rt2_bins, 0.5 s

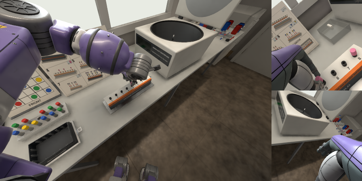R 358 -352 1114, 0 0 -100, 100 0 0, 96, tips 15 -12 123, 21 106 124, 4 106 125, -13 107 122. L 500 109 857, 1 1 -100, -76 -65 -1, 2, tips 15 -34 124, 16 -58 126, 7 -44 68, -10 -41 61. Base. Head 12 54. Camera 173 15 1250, 57 12 -81, 21 -98 0

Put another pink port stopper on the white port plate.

0 128 128 128 128 128 128 0 128 128 128 128 128 128 128 128 128 128 128 128 128 128 124 128 128 128 255 128 131 129 128 125 129 128 128 128 128 128 128 128 128 128 128 128
